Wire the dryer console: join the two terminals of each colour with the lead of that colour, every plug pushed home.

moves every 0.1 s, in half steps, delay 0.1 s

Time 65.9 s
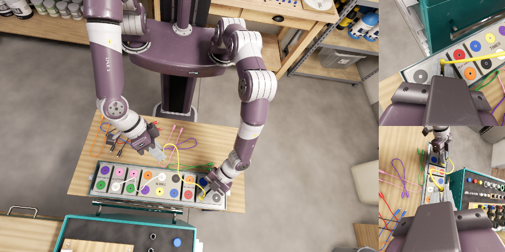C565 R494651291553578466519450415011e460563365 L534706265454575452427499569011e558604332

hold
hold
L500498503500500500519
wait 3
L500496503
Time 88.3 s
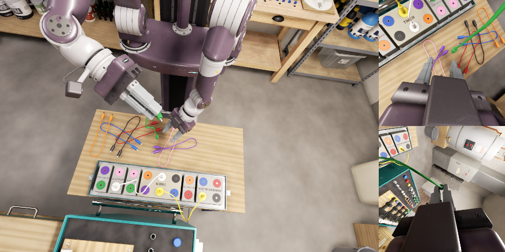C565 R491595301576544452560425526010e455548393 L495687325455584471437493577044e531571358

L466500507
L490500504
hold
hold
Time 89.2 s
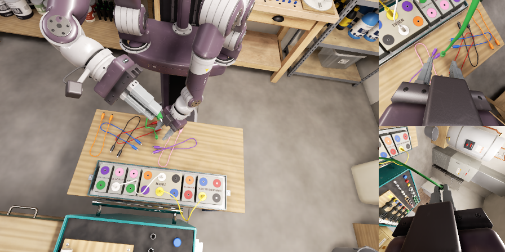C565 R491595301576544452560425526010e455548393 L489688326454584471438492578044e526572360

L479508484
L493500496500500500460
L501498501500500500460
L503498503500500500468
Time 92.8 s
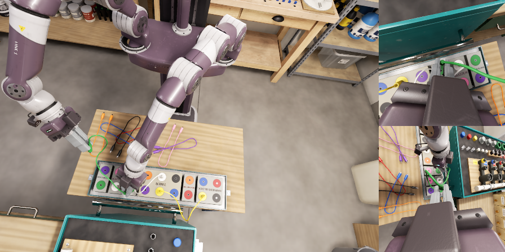C565 R434651296549575455497450413010e432565369 L458699268472584453414500551012e508612343

hold
L508508517
L512518533
L512514533
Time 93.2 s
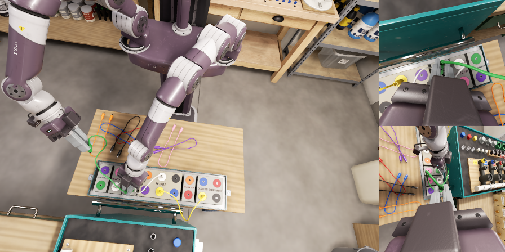C565 R434652296549575455497450413010e432565369 L459701270472584453414500551012e508611343

Re499504499 L509506524e496484501
L505504514
R503498500 L504508507
L503508503
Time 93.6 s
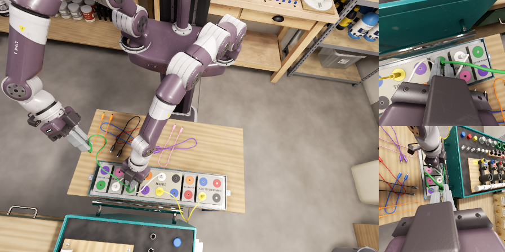C565 R434652296549575455497450413010e432565370 L461703274472584453414500551012e507608344

L503508503
L503506503
L501504504
L501502504
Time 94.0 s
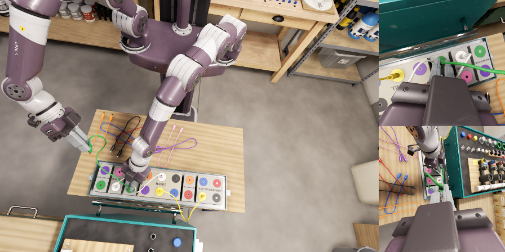C565 R434652296549575455497450413010e432565369 L461705274472584453414500551012e507610344

hold
hold
L501502504
L501508504
L500512506
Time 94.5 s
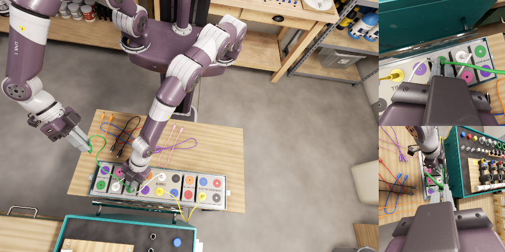C565 R434652296549575455497450413010e432566369 L461705274472584453414500551012e507610344

L501514504
L501516504
L501520504
L501522504
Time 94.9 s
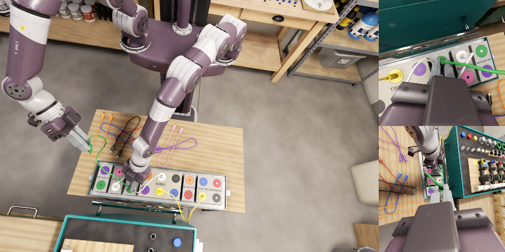C565 R434651296549575455497450413010e432566369 L461706274472583453414500551012e507612344

L501524504
L501528504
L501534504
L501538504
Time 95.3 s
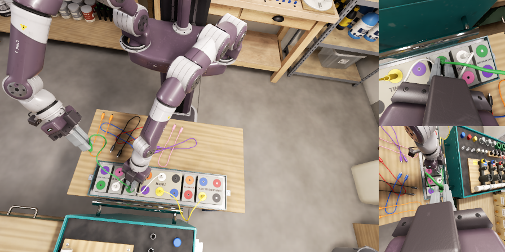C565 R434651297549575455497450413010e432566369 L461707274471583452414500551012e507613343

L500502497500500500500
hold
hold
hold
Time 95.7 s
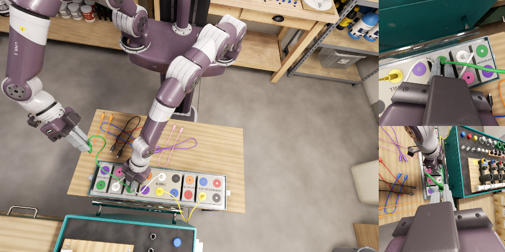C565 R434652296549575455497450413010e432566369 L461707274472583452414500551012e507612344

hold
hold
L500500497
hold
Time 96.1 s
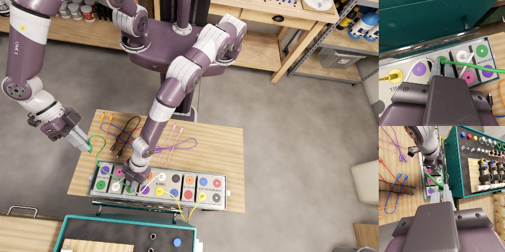C565 R434651296549575455497450413010e432566369 L461707274472583452414500551012e507612344

L500498497
hold
hold
L501498501500500500500
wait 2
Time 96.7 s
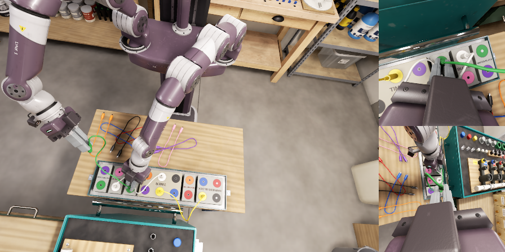C565 R434652296549575455497450413010e432566369 L461707274472584453414501551012e507612344

hold
L503498503500500500500
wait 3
L503498503500500500519
hold
hold
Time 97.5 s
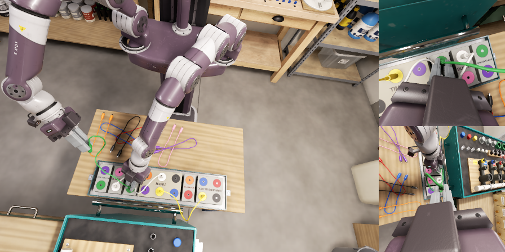C565 R434652296549575455497450413010e432565369 L461707274473584453414501551012e507612344

hold
hold
L503498503
L504492504499500501500
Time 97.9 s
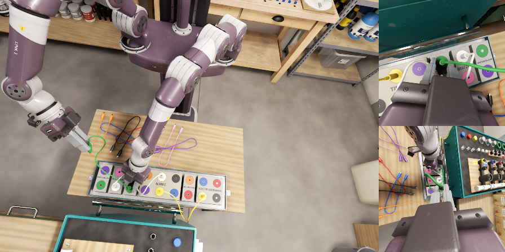C565 R434651296549575455497450413010e432565369 L461706274473584453414501551030e507611344

L508472512497500503500
L515448522
L521424535
L531406545
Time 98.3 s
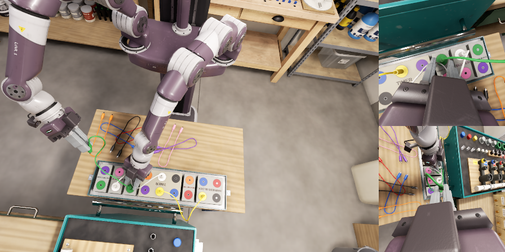C565 R434652296549575455497450413010e432566369 L463699276472583452414500551031e508605345

L543396552503498497500
L555396556507496496500
L573404555510496493500
L590416553515496489500
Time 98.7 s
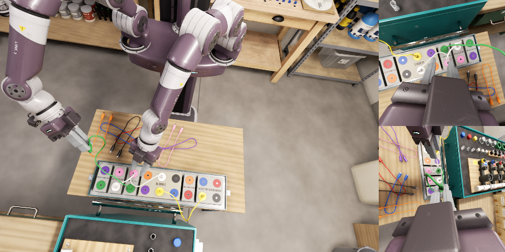C565 R434651296549575455497450413010e432566369 L473677286474584453413500550031e515582354

L606436549517494489500
L616450545517494492500
L623466544519498494500
L627476543519500496500
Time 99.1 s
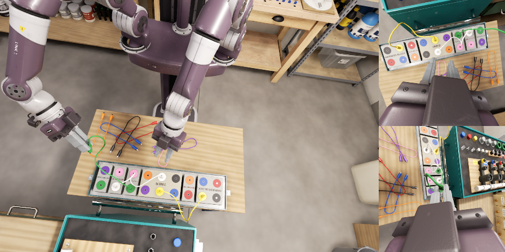C565 R434652296549575455497450413010e432566369 L496664296481590462412501547031e528564362

L629480541518502499500
L627482543517502501500
L624482545514504503500
R502502496500502500500 L624482548511504503500
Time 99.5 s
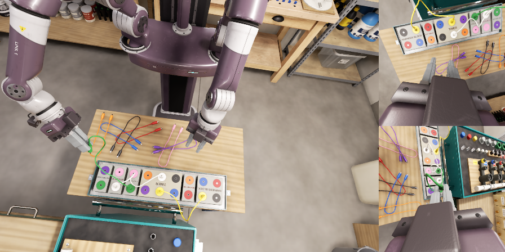C565 R434652296549575455497450413010e432566369 L523660304480594474412494548031e542557368

R498516474506508497500 L621480551506504503500
R492536450512520492500 L623480552503504503500
R487558430520538484500 L621482551497504503500
R487576425528552477500 L618482551492502500500
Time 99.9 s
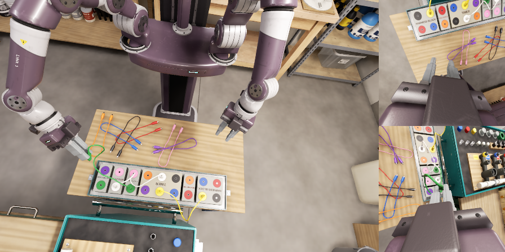C565 R433657288548576455485457411010e430570364 L549656315475594477414490550031e555553376

R489596442531558471500 L620482552487500498500
R493608463532558470500 L621480554485498498500
R495614480533554474500 L620480552483496497500
R496612490532544481500 L619482548485496495500
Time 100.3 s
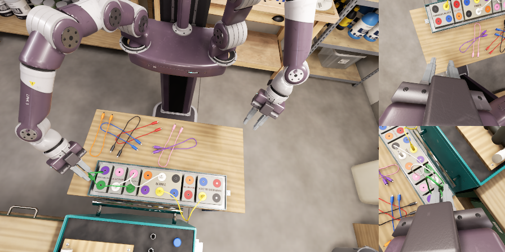C565 R431679276546577455444486418010e427588352 L574652325474591467414494551031e563550386

R499598496520526489500 L603484540490498495500
R500574500 L578488528
R500542503 L545494516
hold
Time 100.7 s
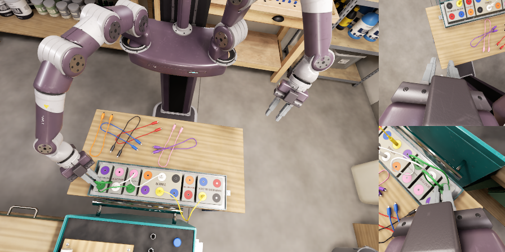C565 R430698275545579458431500427010e425604346 L594649332476589461413499550031e569551391

R500498503500502500500 L503498503499500499500
hold
hold
hold
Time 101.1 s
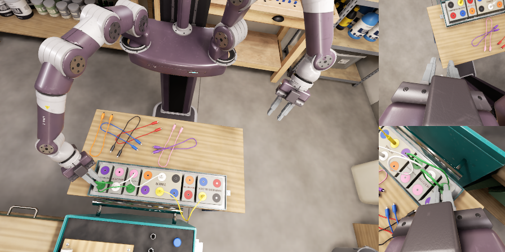C565 R430698275545579457431500428010e425605346 L594649332477589460413500550031e570551391

hold
R499498501
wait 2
R499500501
R496504501
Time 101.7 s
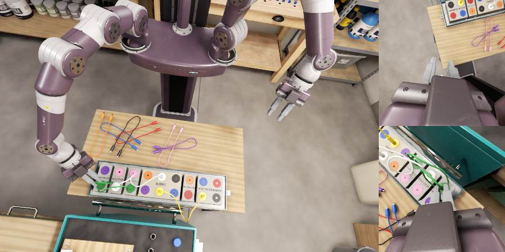C565 R430698275545579457431500428010e425606346 L594649332477589460413500550031e570551391

R493506501
R496506501
R499508501
R501508501
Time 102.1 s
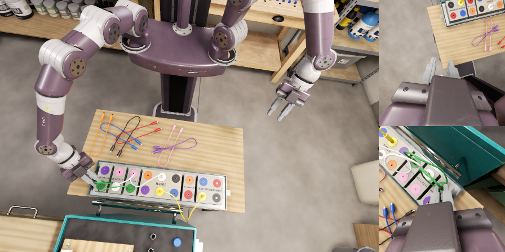C565 R429700275545579457431500428010e424607346 L594649332477589460413500550031e570551391

R501508501
R500506503
R499504501
hold
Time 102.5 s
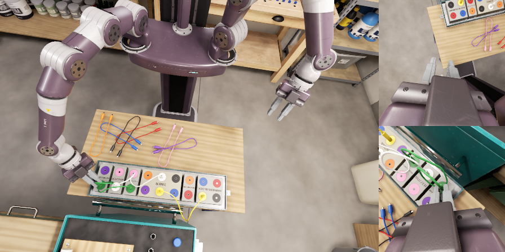C565 R429702275545578457431500428010e424609345 L594649332477589460413500550031e570551391

hold
hold
R500506503
R500512503
R498516504
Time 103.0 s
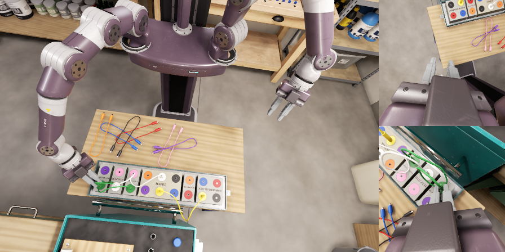C565 R429702275545578457431500428010e424609345 L595649332477589460413500550031e570551391

R497516503
R497520503
R499524501
R499528501
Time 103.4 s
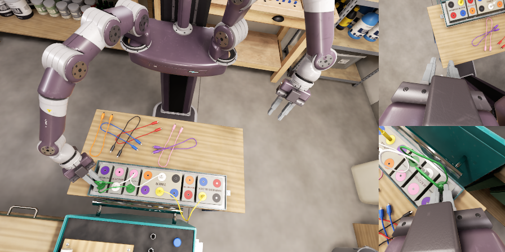C565 R429703275546577456431500428011e423611345 L595649333476589460413500550031e570551391

R499530501
R497536503
R497538503 L496498496
R496504498501500501500 L496500496
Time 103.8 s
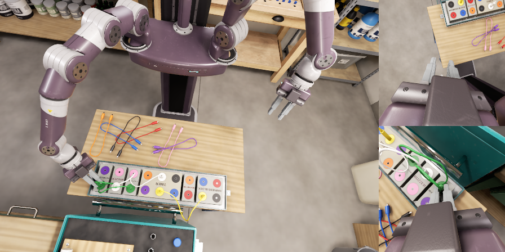C565 R429704275546577456431500428011e423612345 L595649333476589460413499550031e570551391

R497504500504500502500
hold
R497504500500502503500 L497496503
hold
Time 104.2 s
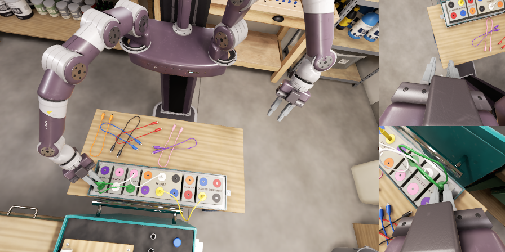C565 R429704275547577457432501427011e423612345 L595649332476589460413499550031e570551391

hold
R497502503503502503500
hold
hold
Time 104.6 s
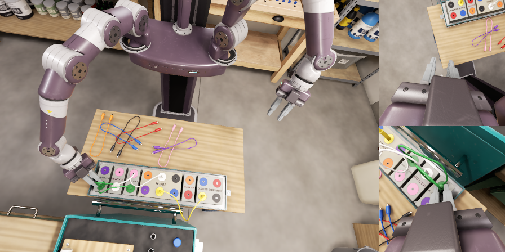C565 R429704275545578457431501428011e424611345 L595649332476589460413499550031e570551391

R497502503500500503500
hold
hold
R497494503
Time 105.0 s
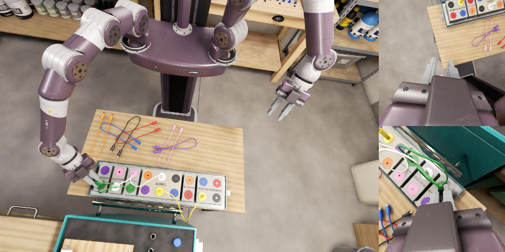C565 R429704275545579457431500428011e424611345 L595649332476589460413499550031e570551391

R497488503
R497480503
R497472503
R497466503
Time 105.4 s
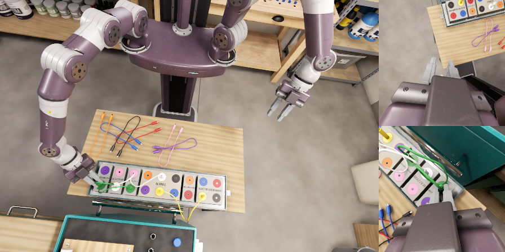C565 R429703275544580458431500428011e424609345 L594649331477589461413499550031e570551391

R497466503
hold
hold
R501502499
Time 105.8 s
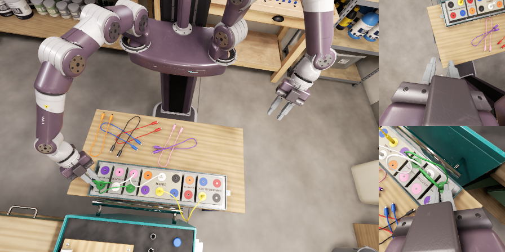C565 R429698276544579457431500428011e424606346 L594649332477589460413500550031e570551391

hold
hold
R501500504
R503504503
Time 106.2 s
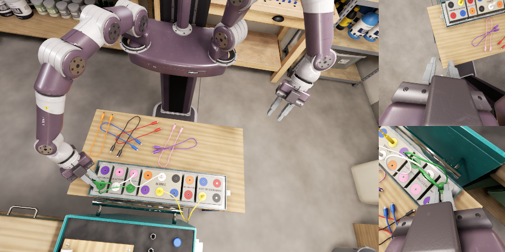C565 R429699275544579457431500428011e424606346 L594649332477589460413500550031e570551391

R503506500
R500508500
R500508503
R500508503
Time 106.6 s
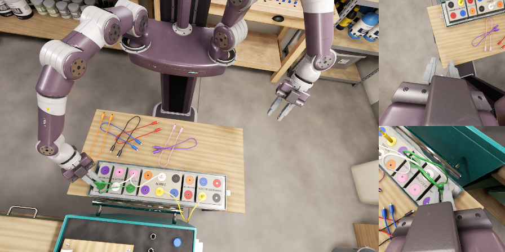C565 R429701275544579457431500428011e425607345 L594649332477589460413500550031e570551391

R500506503
R500504503
R501502501
hold
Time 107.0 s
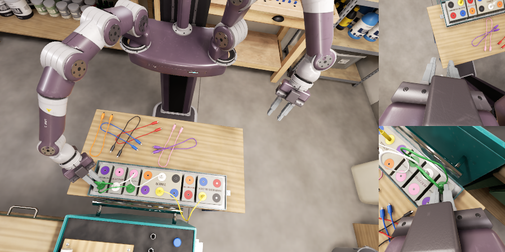C565 R429702275544579457431500428011e424609345 L594649332477589460413500550031e570551391

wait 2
R501504501
R501510501
R501512501
R501516501
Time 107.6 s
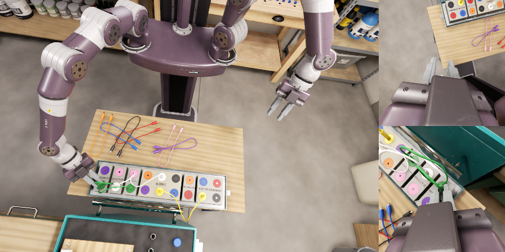C565 R429703275544579457431500428011e424610345 L594649332477589460413500550031e570551391

R501520501
R501522501
R501526501
R501530501
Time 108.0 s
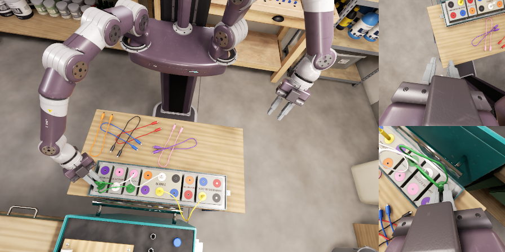C565 R429703275545578456431499428011e424611345 L595649333476589460413500550031e570551391

R500532503
R500534503
R499502499501500501500
R499502499504500502500
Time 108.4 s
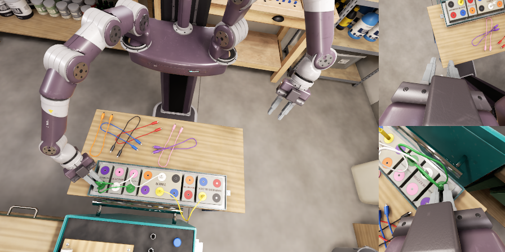C565 R429704275545577455431499428011e423612345 L595649333476589460413500550031e570551391

hold
hold
hold
hold
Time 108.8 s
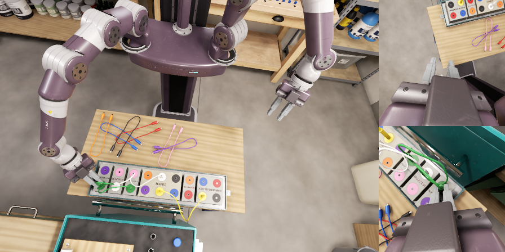C565 R429704275545578457431500427011e424612345 L594649332477589460413500550031e570551391

R500500503501502501500
hold
R500500503501500501500
hold
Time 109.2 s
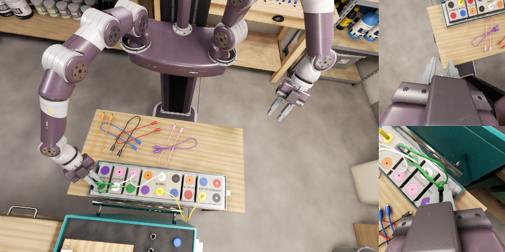C565 R430704275545579457431500428011e424611345 L594649332477589460413500550031e570551391

hold
hold
R500500503500500500519
hold
hold
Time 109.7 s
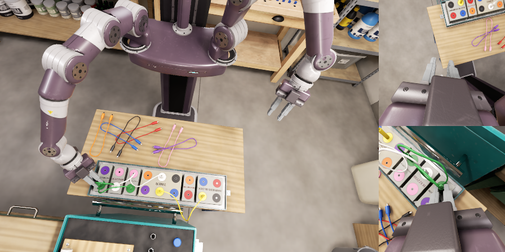C565 R430704275545579457431500428026e424611345 L594649332477589460413500550031e570551391

hold
R494480508 L483506499500502497496
R482452519 L454518494500506492500
R468420530 L428526488499516482500
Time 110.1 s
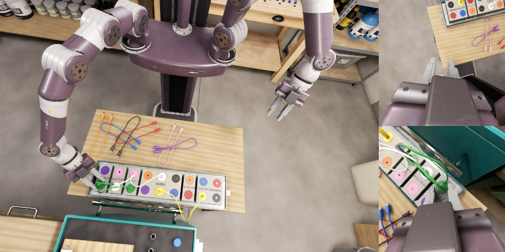C565 R429703276545579457431500428030e424609345 L593650332477589461414500551026e570551391

R457398542 L417526482500530467500
R451388553501504501500 L416524477500546456500
R453388561501508504500 L423520476502560452500
R456394573503510506500 L431518476500568453500
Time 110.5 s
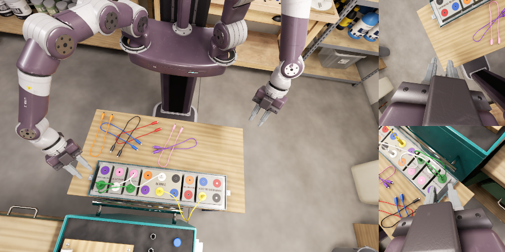C565 R420683284543579456429499429030e421591353 L576656328490593465429518568027e561550390

R459402585505512506500 L440516477496572457500
R461418599508512506500 L446512480494572462500
R463432613511510506500 L450512484496570466500
R467448623514510506500 L455512487495564472500
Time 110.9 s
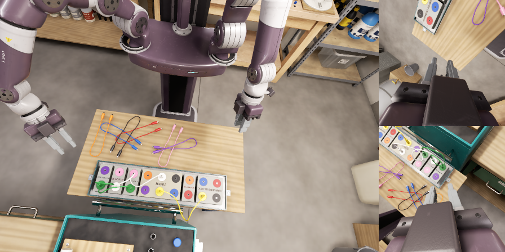C565 R411663302535582455423498436030e422570369 L563659323503594465481535592027e555550386

R473458629515512505500 L459512491495560477500
R476464632514518506500 L459512491495562477500
R476466632511522506500 L455516493494568476500
R477468622508520503500 L451520494492576474500
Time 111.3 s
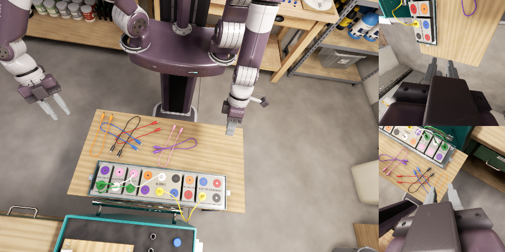C565 R405653329527587458417499445030e427557387 L554662320503592460531537588027e552552384

R481474603507514502500 L448522494494580476500
R486484567506508500500 L445526494492582477500
R495492527 L444528495492582480500
R500498506 L439530496491582484500
